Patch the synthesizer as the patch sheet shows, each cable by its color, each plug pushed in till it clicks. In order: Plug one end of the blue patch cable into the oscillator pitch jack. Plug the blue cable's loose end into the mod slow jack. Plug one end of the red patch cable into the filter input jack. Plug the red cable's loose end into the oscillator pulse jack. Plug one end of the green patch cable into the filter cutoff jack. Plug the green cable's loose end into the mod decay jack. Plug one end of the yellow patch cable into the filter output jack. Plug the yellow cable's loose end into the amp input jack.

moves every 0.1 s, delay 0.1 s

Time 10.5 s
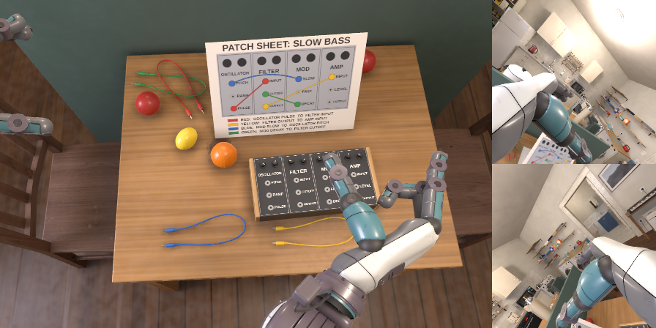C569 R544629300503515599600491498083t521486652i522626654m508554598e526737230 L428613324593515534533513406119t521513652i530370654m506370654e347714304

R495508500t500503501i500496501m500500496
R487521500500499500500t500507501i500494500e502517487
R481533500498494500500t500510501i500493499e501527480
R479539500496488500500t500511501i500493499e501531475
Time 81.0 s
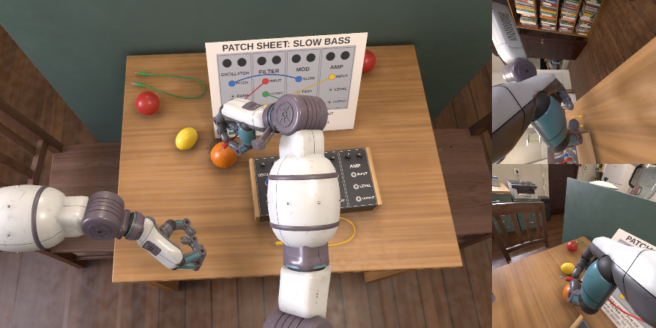C569 R487733352474594479438500578000t525543633i528567636m509556578e523719242 L469762300566564539449500586012t524465633i526419635m509445593e310714292

R514498480512501485500
R514498481511501485500
R514499481511500485500
R514500482511500486500
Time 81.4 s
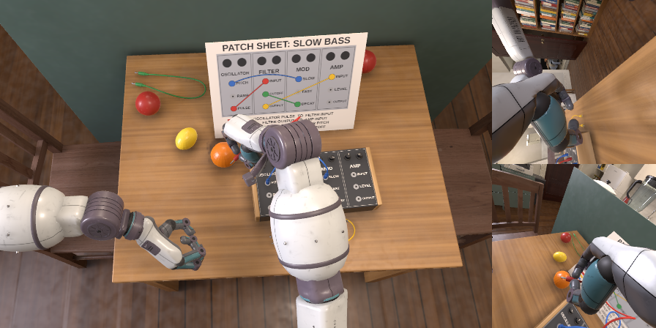C569 R494733345496600497439500579000t525544633i527567636m509556578e536725229 L468762300566564539449500586012t524465633i526419635m509445593e310714292

R513501482511501486500
R513502482512501485500
R513503482512501485500
R513504483511501485500
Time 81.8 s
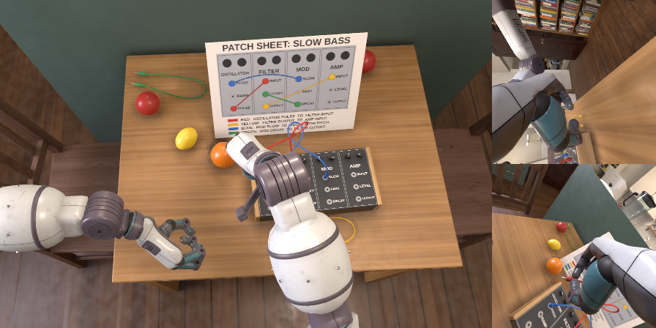C569 R501733338518597515440499580000t525544633i527567636m509556578e545729218 L468762300566564539449500586012t524465633i526419635m509445593e310714292

R512507483511501485500
R512509483512501484500
R512512483512501484500e515509469
R512514485512500485500e513510469
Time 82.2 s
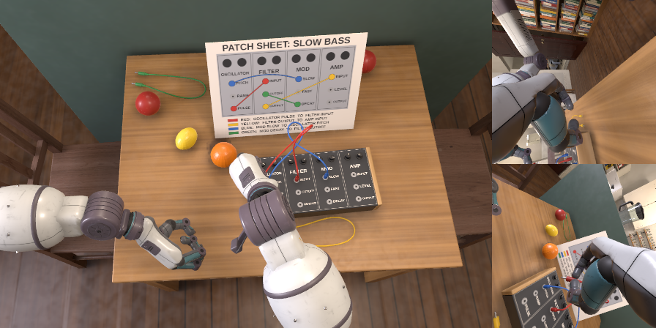C569 R507736331540586531441498581000t525544633i527567636m509556578e552733206 L468762300566564539449500586012t524465633i526419635m509445593e310714292

R510518487512500485500e509514471
R507523488512501484500e505518472
R505525491512501484500
R504527493512501485500
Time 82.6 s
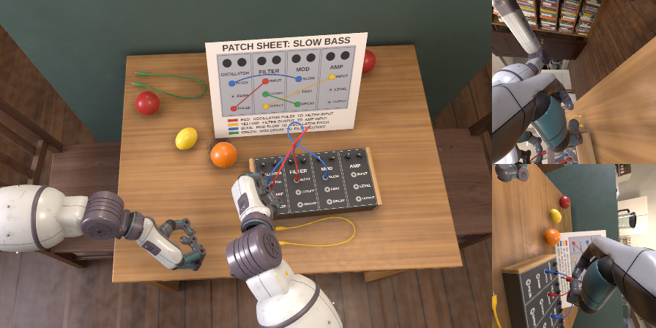C569 R512743326558568545441496581000t525544633i527567636m509556578e556739193 L468762300566564539449500586012t524465633i526419635m509445593e310714292

R503530494511501486500
R502530494510501487500
R501529496506500491500
R501526498
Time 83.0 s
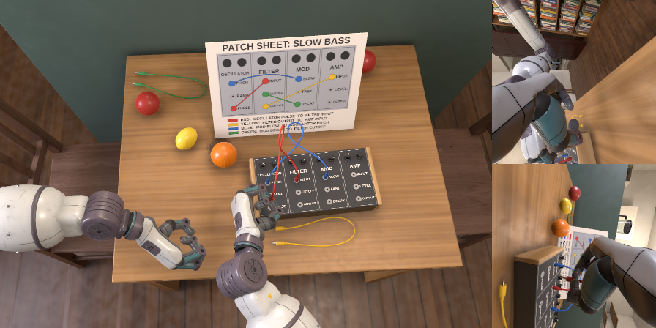C569 R514755324569549553442495581000t525544633i527567636m509556578e554749183 L468762300566564539449500586012t524465633i526419635m509445593e310714292

R501516499
R500507500t503519490i504482488
Rt502515493i503486491m500501498
Rt502511495i502489494
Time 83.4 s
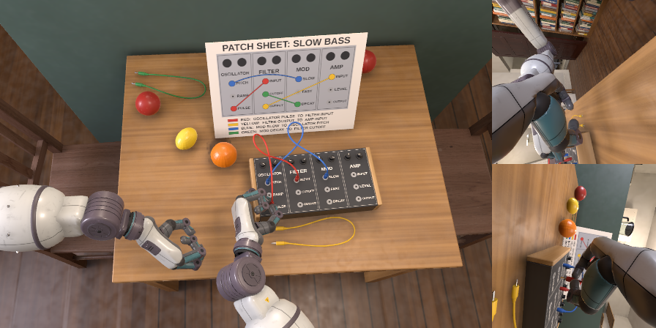C569 R514760324570547554441495581000t525544633i527567636m509556578e553752180 L468762300566564539449500586012t524465633i526419635m509445593e310714292

Rt502510495i502490494m500500499
Rm500499501
hold
hold
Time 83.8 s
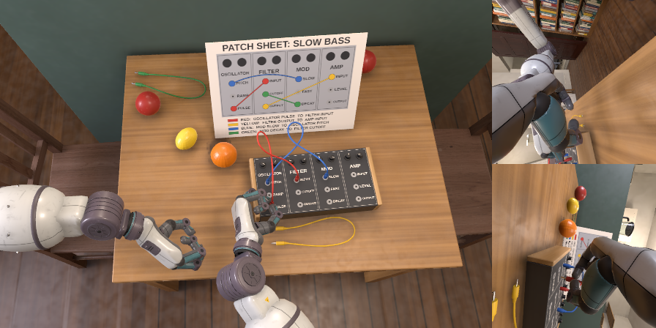C569 R514760324570547553441495581000t525543633i527567636m509556577e553752180 L468762300566564539449500586012t524465633i526419635m509445593e310714292

hold
hold
R500505500
R500510500e499502498
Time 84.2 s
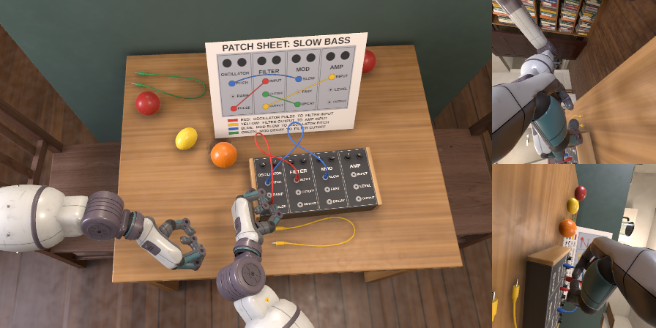C569 R514761324570547553441495581000t525543633i527567636m509556578e553752180 L468762300566564539449500586012t524465633i526419635m509445593e310714292

R500509500e499502498
Re500501499
hold
hold
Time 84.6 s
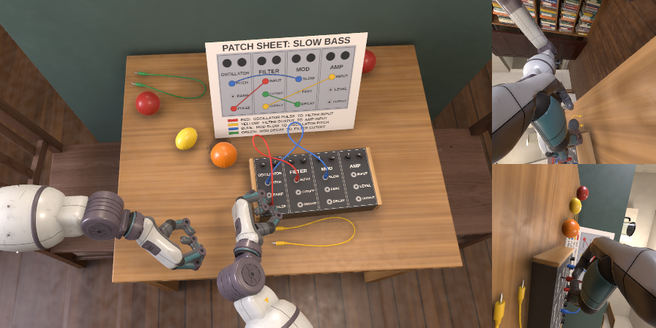C569 R514764324570547553442495581000t525543633i527567636m509556578e552753179 L468762300566564539449500586012t524465633i526419635m509445593e310714292

hold
R500499499500496500500
R500498499500491500500
R502497498500486500500t502512494i503489493m500500501
R502497498500484500500t502514493i503487492
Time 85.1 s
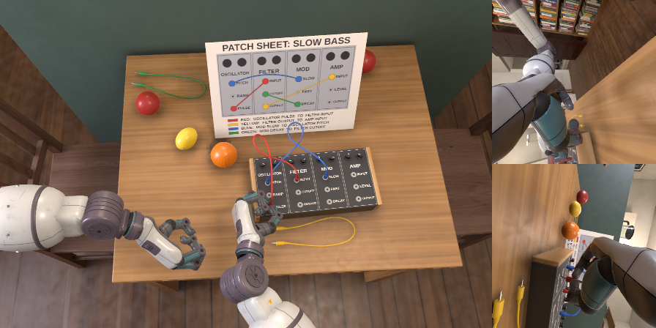C569 R514763324567547558437496577000t525543633i527567636m509556578e555751178 L468762300566564539449500586012t524465633i526419635m509445593e310714292

R502497499500483500500t502516492i502484490
R501497499499482500500t502518490i501482488
R502497499499482500500t503520489i504481487
R503497499499482500500t504522487i505479485
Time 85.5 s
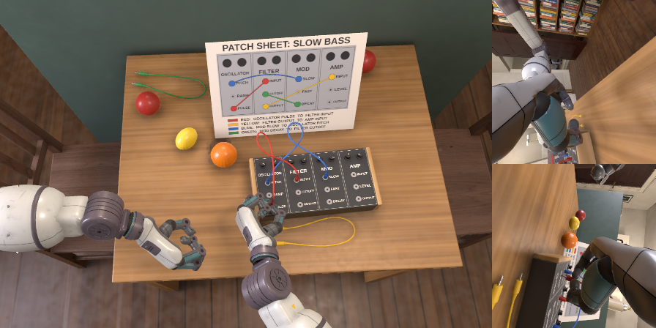C569 R513762324552547572420497560000t525544633i527567636m509556579e563740172 L468762300566564539449500586012t524465633i526419635m509445593e310714292

R503497499499484500500t503522487
R502496500500485500500e518454501
R501498500500488500500
R502498500499491501500
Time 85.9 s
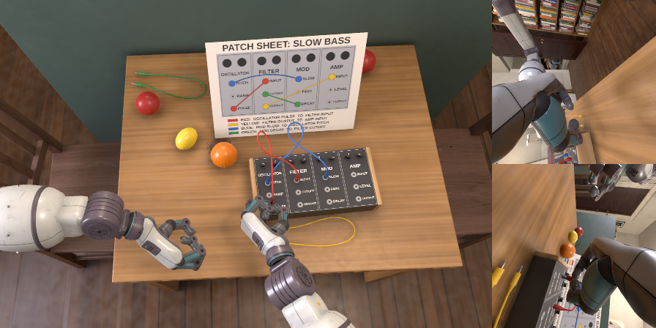C569 R513761324534546582408498539000t525544633i527566636m509556579e571724170 L468762300566564539449500586012t524465633i526419635m509445593e310714292

R502499500499495501500t503521489i504481487
Rt503521488i504480486
hold
Rt502517491i503484489m500500498
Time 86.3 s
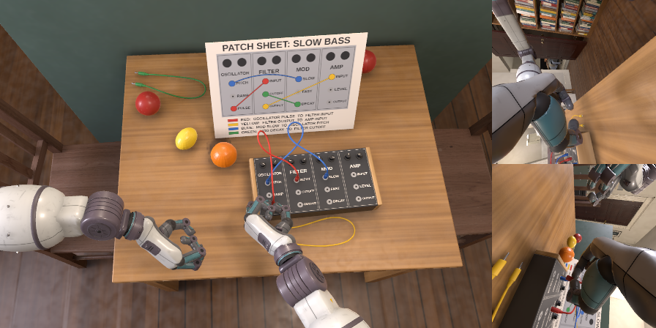C569 R513760324527547584405497532000t526544633i528567636m509556579e574715171 L468762300566564539449500586012t524465633i526419635m509445593e310714292

Rt502513494i502487492m500501497
Rt501510495i501490494m500501499
Rm500500501
hold
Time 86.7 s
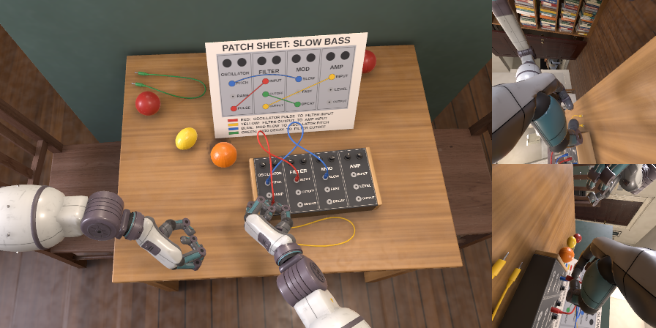C569 R513760324527547584405497532000t526544633i528567636m509557576e574714171 L468762300566564539449500586012t524465633i526419635m509445593e310714292

hold
hold
R499500499501495499500
R499501499503491498500
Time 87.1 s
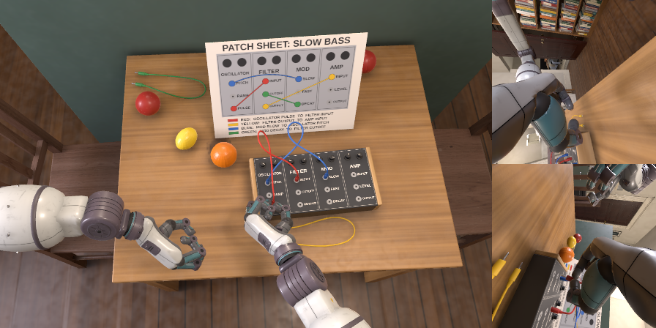C569 R513760324526547584405497531000t525544633i527567636m509556578e574714171 L468762300566564539449500586012t524465633i526419635m509445593e310714292

R500500499503491499500t502511494i503489493m500500501
R501501499503493499500i502489493
R500499500503493499500t502512494i502488492
R499500500502492499500e499446522
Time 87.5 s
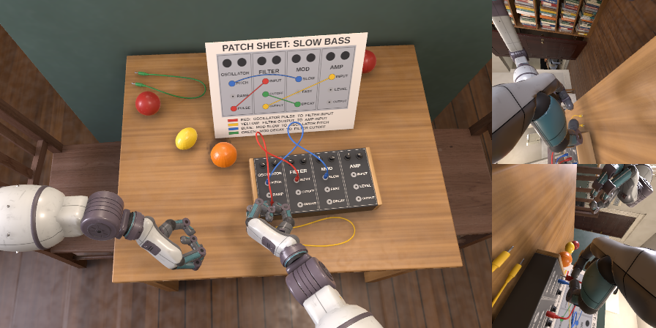C569 R513761323517542589402498519000t526544633i528567636m509556579e576700174 L468762300566564539449500586012t524465633i526419635m509445593e310714292

R501499501503491498500e495442526
R501500499504488498500t501515492i501485490e493450524
R501500499504487498500t502518490i502482488
R501502499503488498500t502520489i502480486
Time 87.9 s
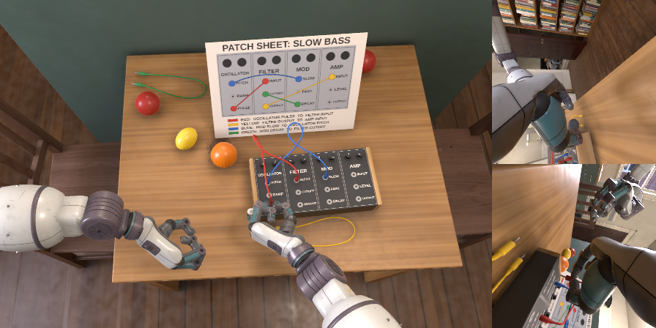C569 R512760323504536593400500504000t526544633i529567636m509556579e575680183 L468762300566564539449500586012t524465633i526419635m509445593e310713292

R500500500503490498500t503522487i504479485e495489511
R499501499502492498500t503521488i505480486
R500501500501495499500t503517491i504483489m500500499
Rt502514493i503487492m500500498e500501500
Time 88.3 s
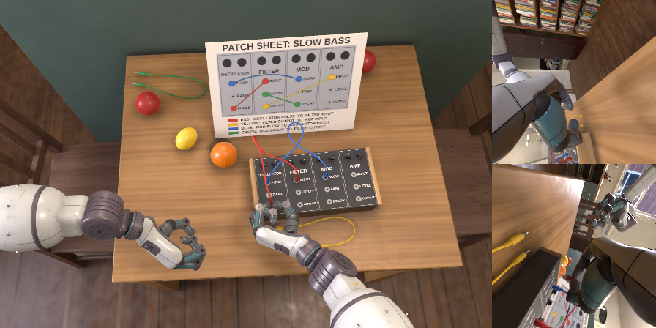C569 R512760323492532594400503491000t526544633i527566636m509556579e573673188 L468762300566564539449500586012t524465633i526419635m509445593e310713292

Rt501510495i502490494
hold
Rm500500501
R500501499
R501505499
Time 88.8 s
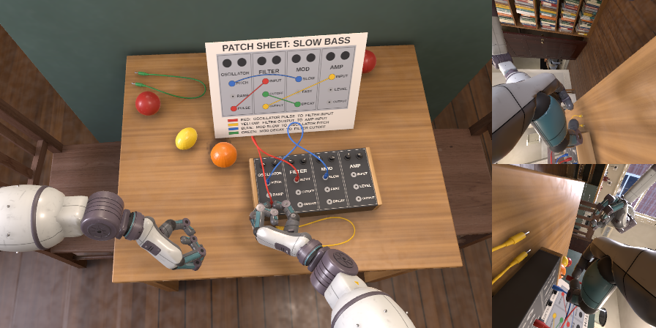C569 R512760323491532594401503490000t526544633i527566636m509556577e573674188 L468762300566564539449500586012t524465633i526419635m509445593e310713292

R501508499e502511497
R501508499e502512497
R502505499e502509496
hold
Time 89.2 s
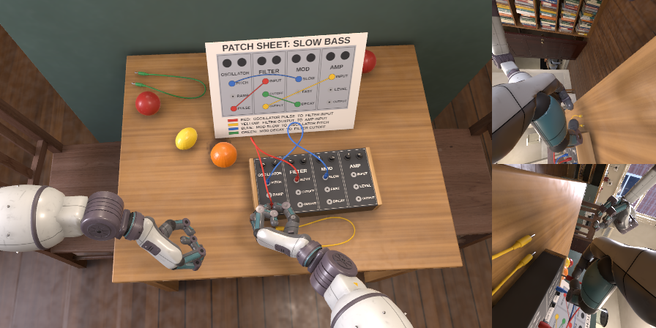C569 R512763323491532594401503490000t526544633i527566636m509556578e573677188 L468762300566564539449500586012t524465633i526419635m509445593e310714292

hold
hold
hold
R499500503
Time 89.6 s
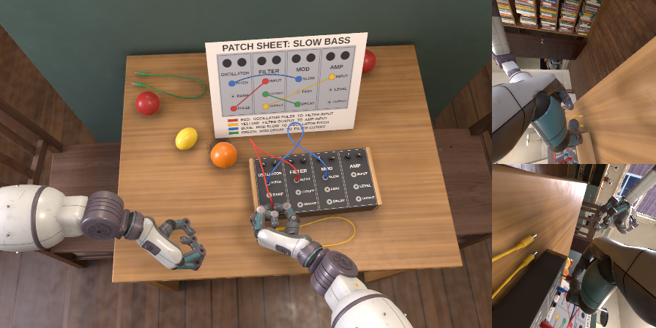C569 R513763323491532594401503490000t526544633i527566636m509556578e573678187 L468762300566564539449500586012t524465633i526419635m509445593e310714292

R498499505
R498499504
hold
hold
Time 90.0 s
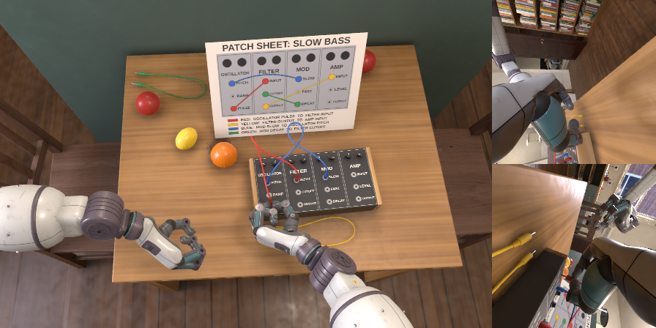C569 R512763324491532594401503490000t526544633i527566636m509556578e573678188 L468762300566564539449500586012t524465633i526419635m509445593e310714292

hold
R500501501
R500502501
R500503501
R501504500
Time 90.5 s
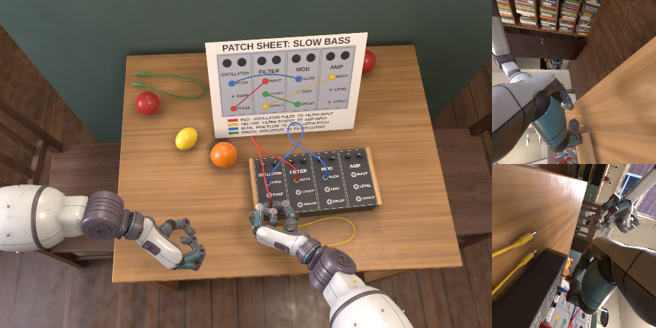C569 R512764324491532594401503490000t526544633i527566636m509556578e573678189 L468762300566564539449500586012t524465633i526419635m509445593e310714292

R501505499
R501505498499500500500
R501506498496500501500
R502508499494500502500t502512493i503488492
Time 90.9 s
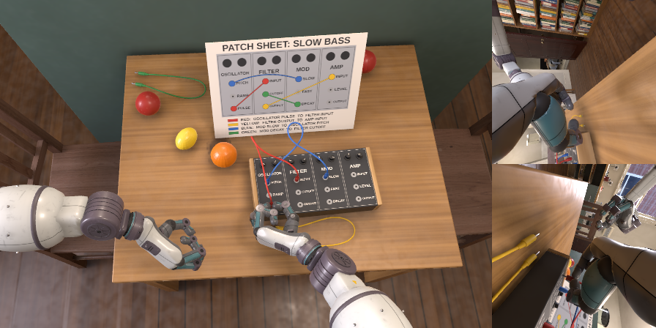C569 R512765324491533594401502490000t525544633i527567636m509556578e573679189 L468762300566564539449500586012t524465633i526419635m509445593e310714292

R503509500494500502500t502515493i503486491e497496507
R503510500494500501500t503517491i503483489e498500505
R503512499t504518490i503481486e499504503
R503513499498500500500t505520489i504479485e500508501
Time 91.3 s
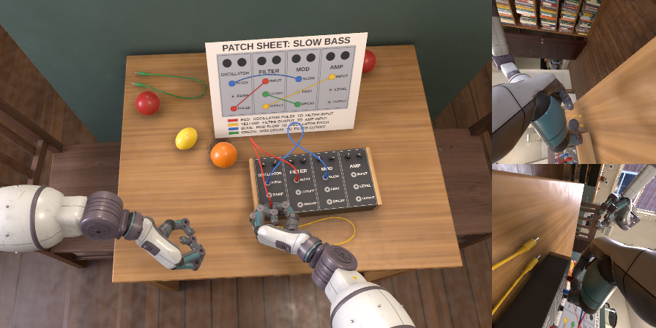C569 R512767324490540591401499489000t524544633i528567636m509556578e572677191 L468762300566564539449500586012t524465633i526419635m509445593e310713292

R503513499t505521488i505478484e501511499
R503511500i505478485e502511496
Rt503521488
hold
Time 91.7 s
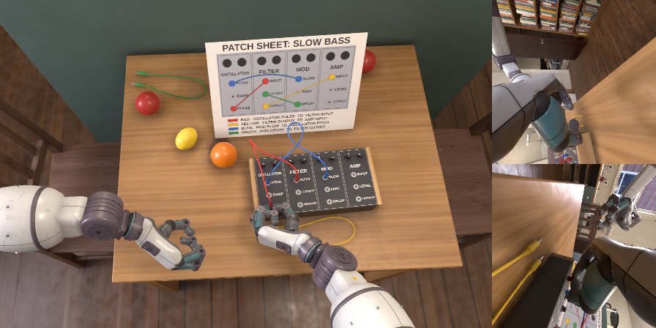C569 R513768324489540591401499489000t524544633i527567636m509556578e572680191 L468762300566564539449500586012t524465633i526419635m509445593e310714292

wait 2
R502507500
R502504500
R501501500
R501498500
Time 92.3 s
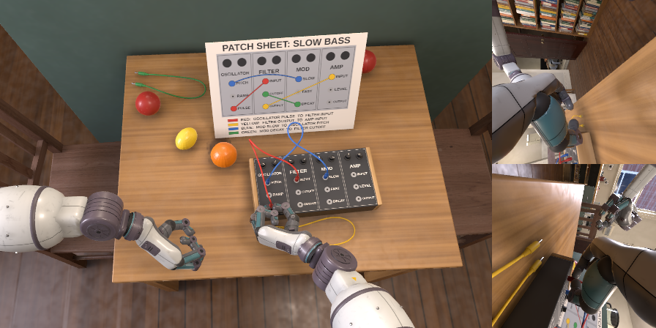C569 R513769324490541591401499489000t523545633i527567637m509556578e572680190 L468762300566564539449500586012t524465633i526419635m509445593e310714292

hold
R501498500
hold
hold
Rt502511494i503488493
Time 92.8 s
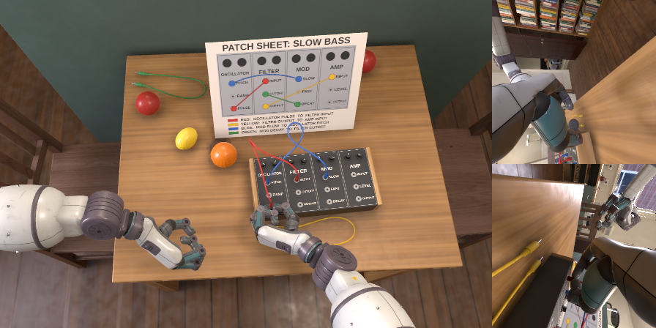C569 R513768324490541591401499489000t524544633i527567637m509556578e572679190 L468762300566564539449500586012t524465633i526419635m509445593e310714292

R501499500t499500500i500499500
Rt499499500i499500500
Rt499499500i498501500
Rt500499500
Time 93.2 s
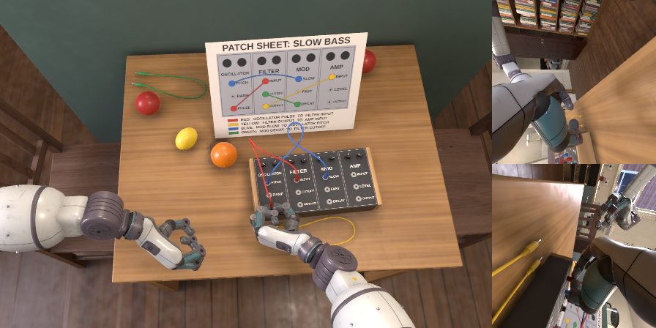C569 R513768323490541591401499489000t524543633i528568637m509556578e572679190 L468762300566564539449500586012t524465633i526419635m509445593e310714292

Rt500498500i499501499
Rt500495500i499505499m500500501
Rt500492500i498511498m500499506
Rt500491500i498513498m500497509
Rt500495500i499507499m500498509
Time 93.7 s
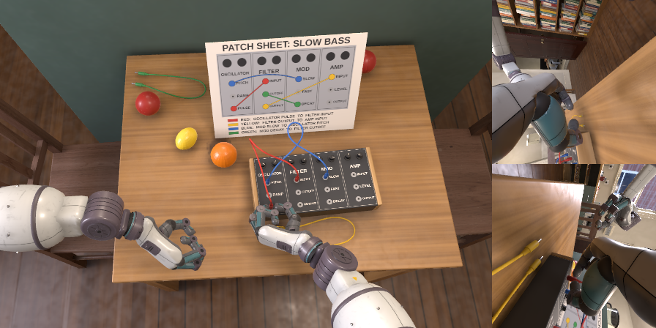C569 R513768324490541591401499489006t524539633i527574636m509556580e572679190 L468762300566564539449500586012t524465633i526419635m509445593e310714292

Rt501499500m499500507
Rt500502500i500499500m499501506
hold
Rt500501500m500500502
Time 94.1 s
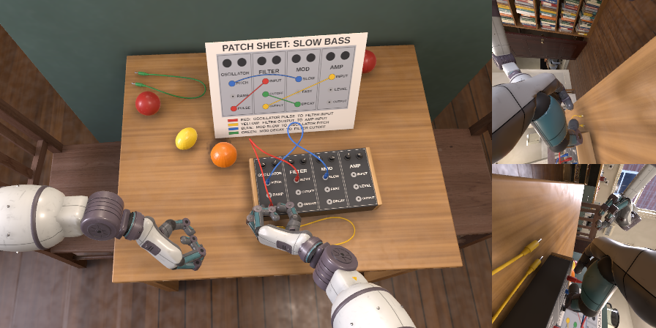C569 R513768324490541591401499489013t524535633i526582635m508554591e572679190 L468762300566564539449500586012t524465633i526419635m509445593e310714292

hold
R500501500
hold
hold
R500498496
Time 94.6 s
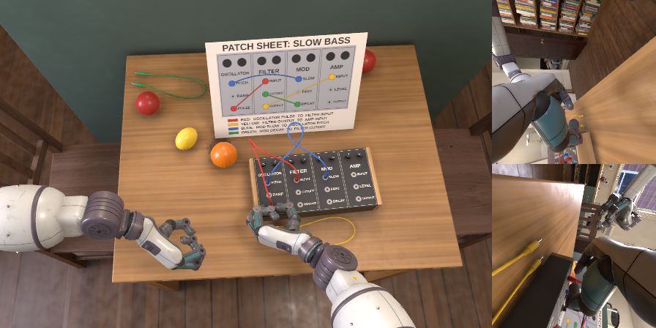C569 R513768324490541591401499489012t524536633i526581635m508554592e572679190 L468762300566564539449500586012t524465633i526419635m509445593e310714292

R501496489
R502492480
R503489473
R503485469e510494466
